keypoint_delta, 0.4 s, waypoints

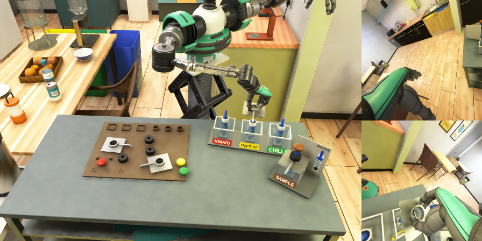R 314 774 1031, -1 100 0, 86 1 51, 37, tips 15 17 124, 24 70 126, 5 69 125, -10 43 56, -22 41 51. L 677 521 1491, 0 100 0, -65 0 76, 96, tips 15 12 123, 21 -106 124, 4 -106 125, -13 -107 122, -28 -104 102. Base. Camera 985, -1 64 77, 100 1 0

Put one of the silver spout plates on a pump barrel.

R506552500513501506488500490t503535490i497480494m501485494r500500500l500500500 L499499500 B500500500
